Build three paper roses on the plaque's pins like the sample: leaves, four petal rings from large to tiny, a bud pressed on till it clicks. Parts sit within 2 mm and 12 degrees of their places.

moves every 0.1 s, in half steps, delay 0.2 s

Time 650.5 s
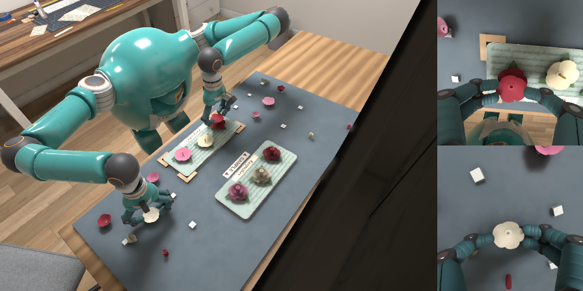C549 R438668337503600502587497549039t500469629i512525631m488525630e366620357 L485662423502600503437503422035t500528630i512476630m488476631e537604474

R500502500i500500499 L500512500
Rt500502499
hold
hold
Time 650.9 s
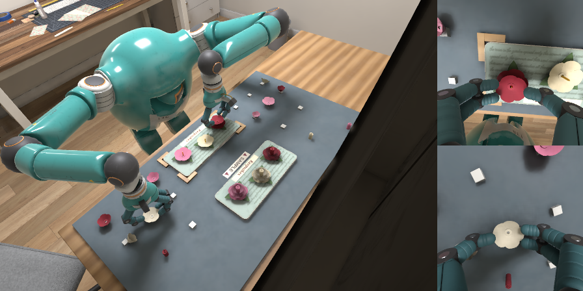C549 R438668337503600501587497549036t500470630i512524631m488523631e366620357 L485664423502600502437503423035t500528630i512476630m488476631e538605473

R502494502 L500508500t500499499i500501500
R503482505 L500514500t500499500i500500501m500501500
R512470519500498500500t500502500i500498500m500498500 L500512500t500502500i500498500m500498500
R523464536500496500500 L500502500t500503500i500497500m500497500
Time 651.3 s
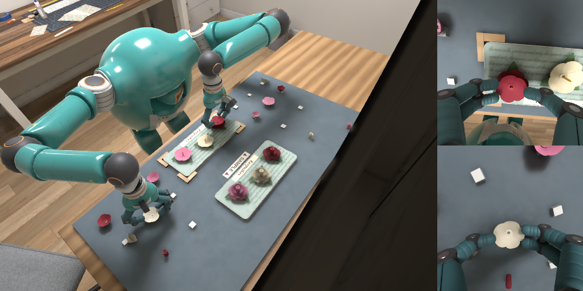C549 R438668337503600502587497549036t500471629i512524630m488524630e366620357 L485665423502600502437503423035t500528630i512476630m488476631e538606473

R536470554500494500500 L500490500t500505500i500495499m500495500
R545480569500492500500 L502476500t500507503i500489505m500489505
R549486578500488500500e539486498 L511464506500502500500t500508507i500489508m500489508
R549488580502486498500 L526458514500504500500m500490507
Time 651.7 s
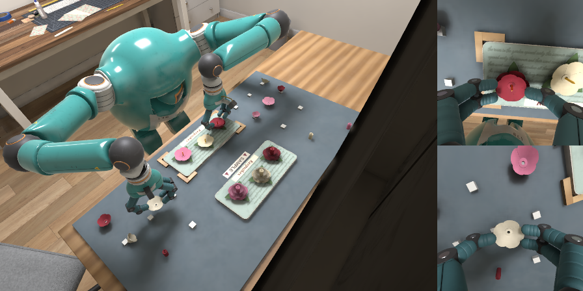C549 R442662342503600502586497551036t500471629i512524631m488523631e370618356 L485666423502600503437503423039t500530630i512474631m488475631e538606473

R549488578502486500500 L548470526500508500500t500503504i500496504e520490551
R549490578500486500500 L569490539500514500500e530504570
R551490578500484498500 L582502546500518500500e534514581
R549490578502484498500 L586508549500520500500e531518586
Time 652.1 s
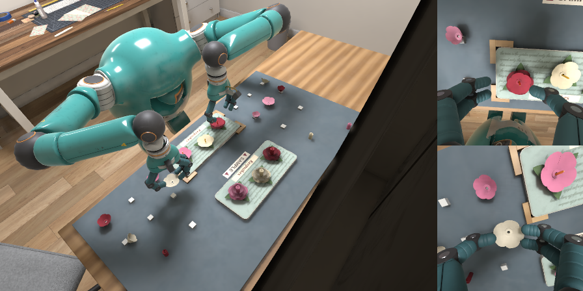C549 R453658361502600502580497560036t500471630i512524631m488523631e379616356 L490658426502600502434503425059t500539637i512463638m488462638e540603480

R549492578502484500500 L588508549500522498500
R549494580500486500500 L588510549500522498500
R549496578500486500500 L588510549500522500500
R548500575500488500500e568492518 L586510549500520500500
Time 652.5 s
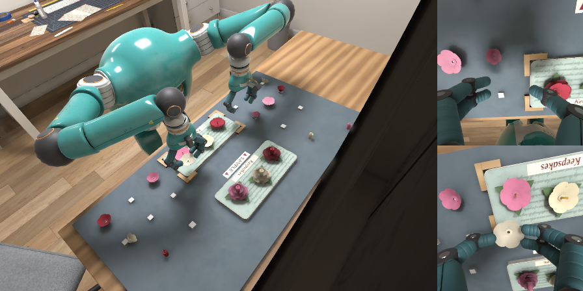C549 R464656378502600503573496569036t500471630i512524631m488523631e393614357 L509659436503600502424503435060t500539637i512462639m488462639e547607498

R543504568500490500500e559494519 L578510545500516498500
R535508556500494498500e549494519 L566510536500514498500
R523510537500496498500 L546510526
R514506523 L527508516500504500500
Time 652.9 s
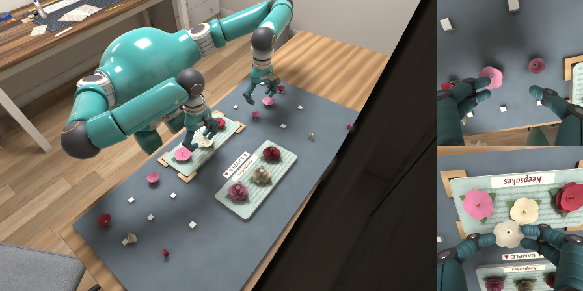C549 R473656393502600502567497574036t500471630i512524631m488523631e408613361 L525661445502600501416503446060t500539637i512462639m488462639e549611516

L513504507
R502502502
hold
R500500500
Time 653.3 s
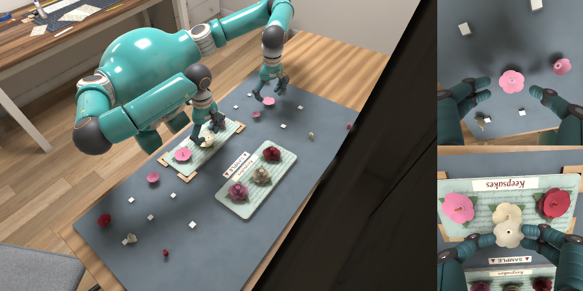C549 R478658400503600502565497576036t500471630i512524631m488523631e413613362 L534663450503600501413503451060t500539637i512462639m488462639e548613522

L500502500t500498498i500504494m500504494
R497500504 L500512500t500495493i500505493m500505493
R493502505 L498524500m500505493
R488504508 L498530500i500504496m500505496
R486506509 L500530498i500504498m500505498
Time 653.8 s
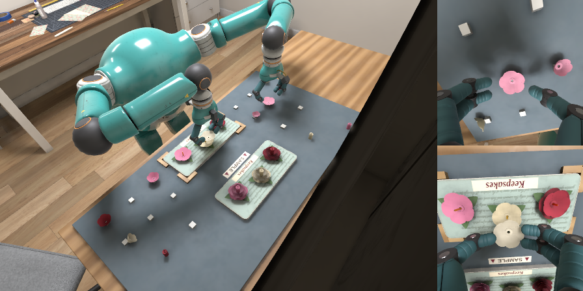C549 R478658400503600503565496576036t500471630i512524631m488523631e412613362 L534664450503600501413503451054t500537635i512466634m488465634e549613522

R488506510502502502500 L500520498t500499499i500504499m500505499
R492506507 L498510500t500498500i500505500m500505500
R495508505500500500500 Lt500497500i500505500m500505500
R498508502 Lt500496500i500505500m500505500
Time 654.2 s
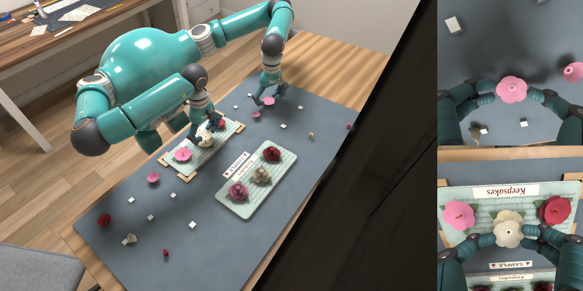C549 R475659402502600503565496576036t500471630i512524631m488523631e411613362 L534670450503600502413503450046t500534630i512470631m488471630e549615522

R498508500 Li500505500m500505500
R500510500 Lt500498500i500501500m500501500
R500512500 Lt500498499
R500514500 Li500500499
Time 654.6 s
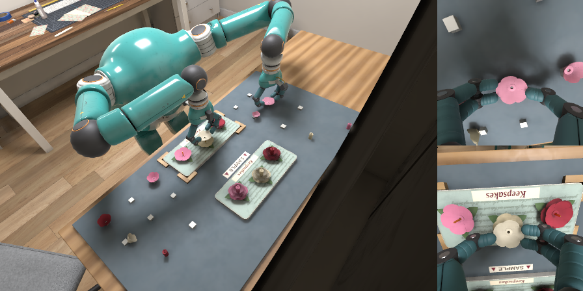C549 R474661403502600503565496576036t500471630i512524631m488523631e411614362 L534670450503600501413503451039t500531630i512475631m488475631e549615522

hold
hold
R500500500
hold
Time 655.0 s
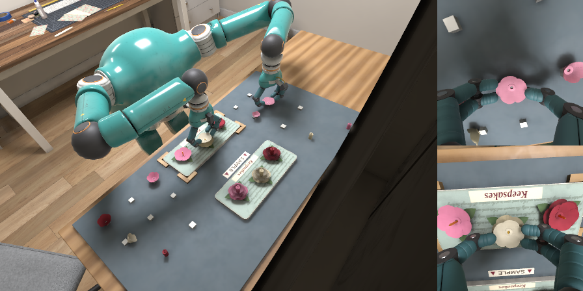C549 R474663403502600503565496576036t500471630i512524631m488523631e411615361 L534670450503600501413503450038t500530629i512475631m488475631e549615522

R500502500m500499500 L500498500
R500508500t500501500i500499500m500499500 L500492500
R500514500t500499500i500501500m500501500 L498482498t500498500i500502500m500502499
R500510500t500497500i500502500m500503500 L488470491t500498500e497484485
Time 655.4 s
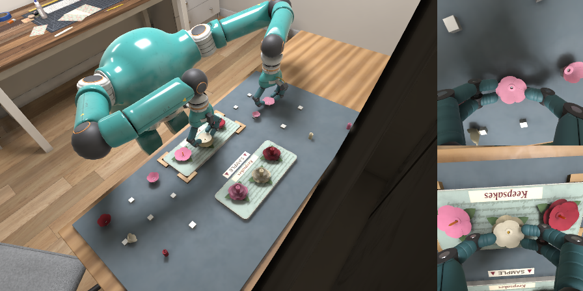C549 R474663403502600503565496576036t500471630i512524631m488523631e411615361 L534670450503600501413503450038t500530629i512475630m488475631e549615522

R500502500t500496500i500504500m500504500 L474462480500498500500
R500488500t500494502i500509502m500510502 L454466466500496500500t500498500
R496476497t500496502 L438478454502494500500
R487464485m500506501 L431486451502492500500m500501500
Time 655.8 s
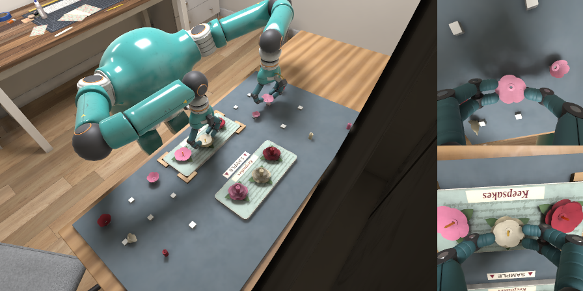C549 R474665403502600503565497576040t500469630i512526631m488525631e411616361 L531664448503600501413503450036t500529629i512475631m488476630e549612519

R472458470 L427490448500492500500
R449470450t500501500i500501500 L427490448500492500500e488482422
R432486433 L427490448500490500500e480480418
R426496425500502500500 L427492448500490500500e476482419
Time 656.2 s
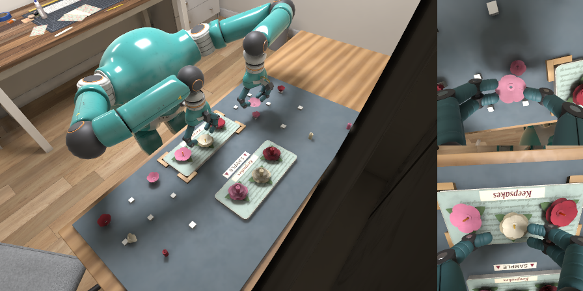C549 R472659401502600503565496576051t500465631i512533633m488533633e407613360 L519661439503600502416504446035t500528629i512475631m488476630e548610503

R424500425 L427494448500490502500e472486420
R424502425 L427492448498488502500e467484424
R424502425 L427496448500488502500
R426504425500502502500 L427498448500490500500
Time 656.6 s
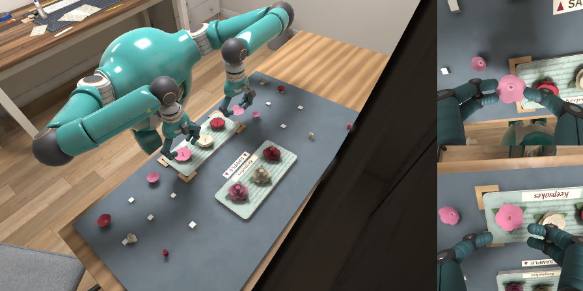C549 R456656385503600503566496575051t500466631i512533633m488533632e387614356 L501659427503600503421504439035t500528629i512475631m488476630e543606486

R426506425e411500514 L427500448500490500500
R426506425 L427498448500490500500
R425506427 L429500448500488500500
R424508425500502500500 L429500448498490500500
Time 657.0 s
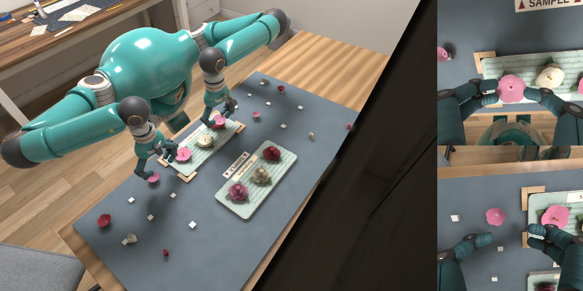C549 R439657368502600503567496575051t500466631i512533633m488533632e366615358 L485658415503600503426504433035t500528629i512475631m488476630e534604469

R424508425 L427500448498492502500
R426506425 L427500448500492502500e434492445
R427506428500500502500 L429500450500492500500
R430510432 L438504456498494500500
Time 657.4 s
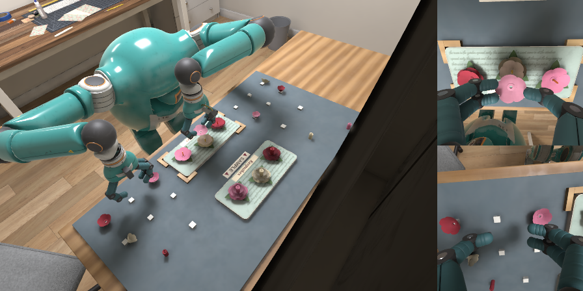C549 R423659352503600503567496574051t500466631i512533633m488533632e350616363 L469658404503600503431504428035t500528629i512475631m488476630e521603455

R439512440 L451508463498496500500
R458512458 L467508475500496502500
R474510476 L481508486
R490506490 L493504494
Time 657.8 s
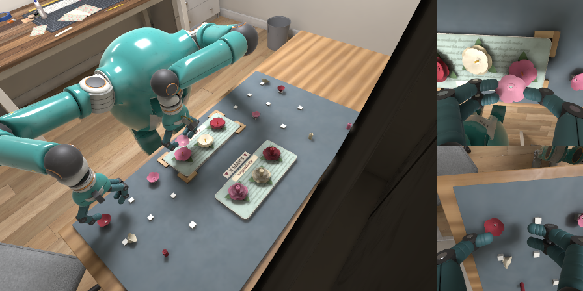C549 R408660337503600503567496574051t500466631i512533633m488533632e341616368 L456659394503600503435504424035t500528629i512475631m488476630e508602445

hold
L500500500
hold
R500502500t500504498i500496498m500496498
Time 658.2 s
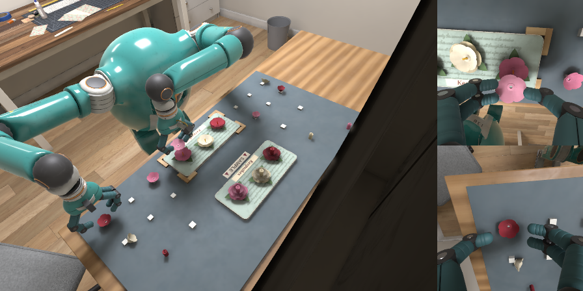C549 R405662334502600503567496574051t500466631i512533633m488533632e340616369 L453660392502600503436503424035t500528629i512475631m488476630e505603443

R500510500500502500500t500505498i500495498m500495498 L503500496498498498500
R500522500 L506502493499496496500
R500526500i500497499m500495499 L508504489497496495500
R502526500t500505500i500495500m500495500 L511506488497494495500
R502516500t500507500i500495500m500495500 L510506490497494495500
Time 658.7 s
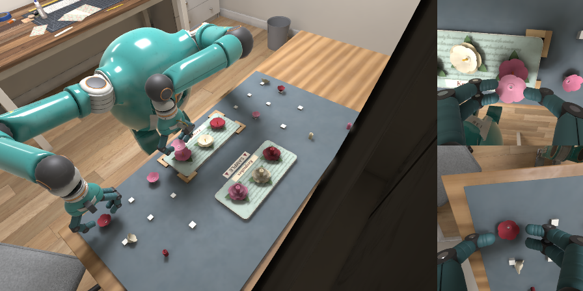C549 R405663334502600503568497573044t500469630i512530631m488530631e339616369 L454660392503600502436503423035t500528629i512475631m488476630e505603443

R500508500t500505500i500495500m500495500 L508506493496496497500
Rt500503500i500495500m500495500 L503506495
Ri500495500m500495500 L503506496
Rt500502500i500495500m500495500 L500508498
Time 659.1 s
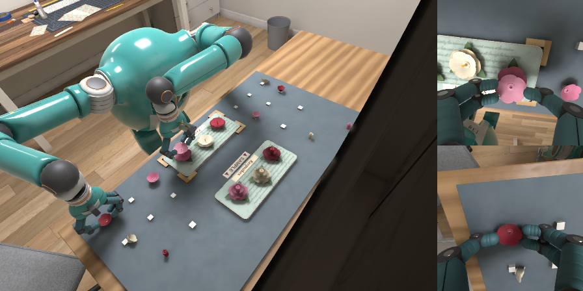C549 R405668334502600503568496573032t500476630i512525631m488524630e339616369 L456661389506600500440504420035t500528629i512475631m488476630e505603443

Rt500497500i500500499m500495500 L500510500
Rm500495500 L500512500
Rm500495500 L500512500
Rm500495500 L500508500
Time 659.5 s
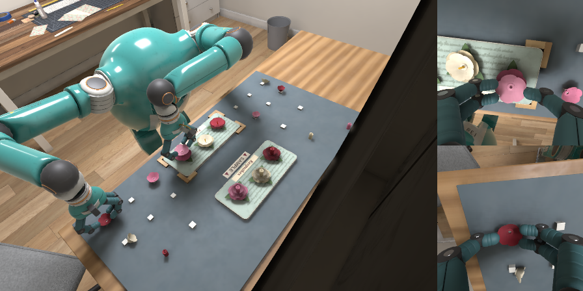C549 R405668334502600503568497573028t500476630i512521631m488520631e339616369 L456663389506600500440503420035t500528629i512475631m488476630e505604443

Rt500503499m500500499
Rt500504499i500499500m500500499
L500500500
L500502500
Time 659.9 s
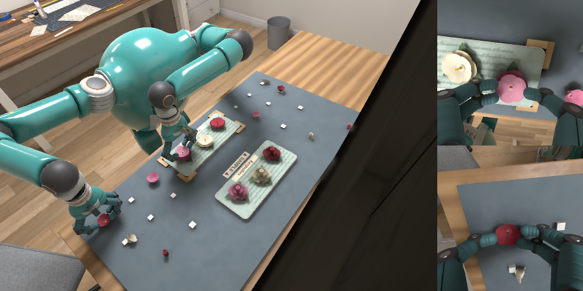C549 R405668334502600503568497573029t500473630i512522630m488516631e339616369 L456665389506600500440503420035t500528629i512475631m488476630e505605442

R500498500m500498499 L500508500500498498500t500499500i500501500
R502494500 L500514500t500501500i500499500m500499500
R504486501 L500512500500500500500t500503500i500497500m500498500
R505480505 L500502500t500504500i500496500m500496500
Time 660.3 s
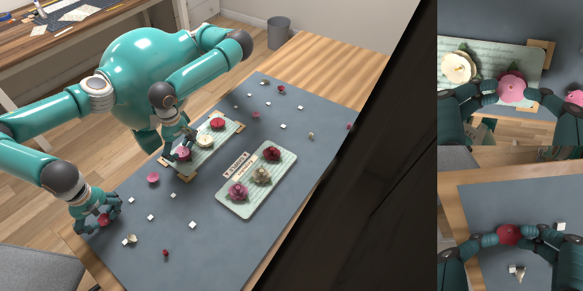C549 R405668334502600503568497573028t500475629i512522630m488517631e339616369 L456665389507600500440504420035t500528630i512475631m488476630e505605442

R512476513500502500500 L500488500t500504500i500494500m500494500
R519476518 L500476500500498500500t500502500i500496500
R525480526500502500500 L505470505500492500500m500496500
R532486533500504500500 L510468512500484500500
